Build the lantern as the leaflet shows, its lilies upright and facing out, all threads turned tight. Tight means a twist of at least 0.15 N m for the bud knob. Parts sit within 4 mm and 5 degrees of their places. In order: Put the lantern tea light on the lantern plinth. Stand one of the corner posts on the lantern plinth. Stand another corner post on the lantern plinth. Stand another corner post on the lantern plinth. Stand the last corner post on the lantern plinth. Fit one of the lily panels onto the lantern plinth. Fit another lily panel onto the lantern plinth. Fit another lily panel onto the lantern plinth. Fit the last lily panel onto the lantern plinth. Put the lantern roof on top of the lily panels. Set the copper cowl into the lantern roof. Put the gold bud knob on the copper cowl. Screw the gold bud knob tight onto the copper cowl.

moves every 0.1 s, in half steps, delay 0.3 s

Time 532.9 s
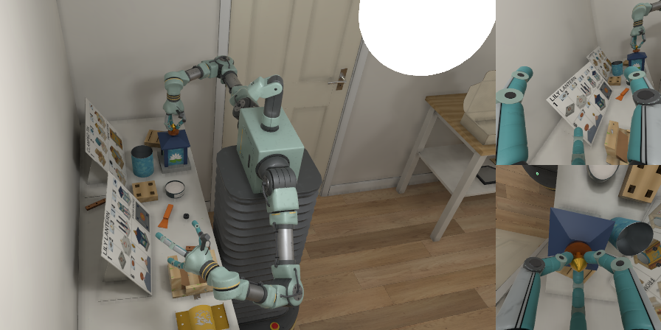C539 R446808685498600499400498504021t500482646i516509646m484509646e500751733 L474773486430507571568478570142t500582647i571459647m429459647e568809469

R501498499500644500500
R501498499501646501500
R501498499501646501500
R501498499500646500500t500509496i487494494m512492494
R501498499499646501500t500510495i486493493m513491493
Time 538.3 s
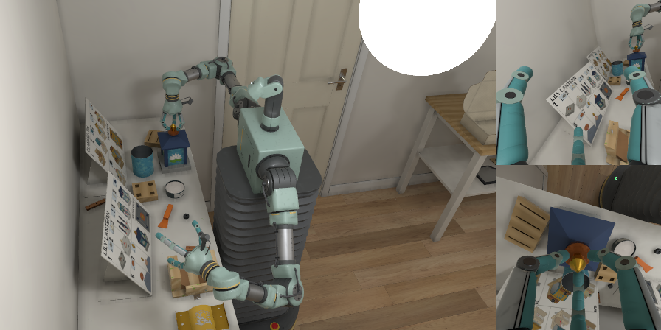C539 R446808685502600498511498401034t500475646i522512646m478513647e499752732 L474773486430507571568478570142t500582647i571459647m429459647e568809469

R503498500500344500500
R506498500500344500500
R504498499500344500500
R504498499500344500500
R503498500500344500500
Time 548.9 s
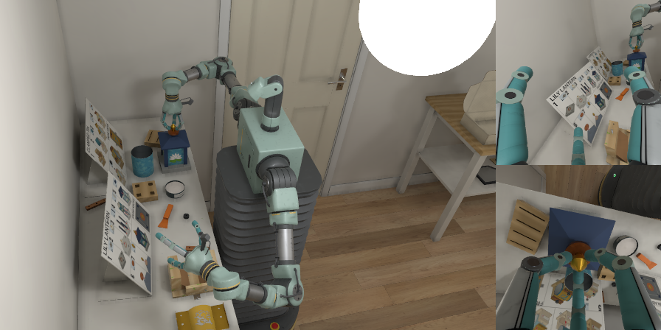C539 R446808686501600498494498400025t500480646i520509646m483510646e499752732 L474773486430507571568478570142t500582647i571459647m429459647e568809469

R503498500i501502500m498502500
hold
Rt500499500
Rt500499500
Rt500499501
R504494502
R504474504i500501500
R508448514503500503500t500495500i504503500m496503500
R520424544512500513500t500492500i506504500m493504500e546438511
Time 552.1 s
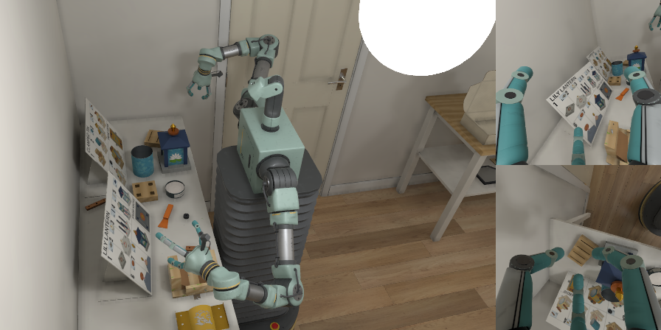C539 R471786727482595526492525404050t500467647i528516646m471516646e549719729 L474773486430507571568478570142t500582647i571459647m429459647e567809469

done
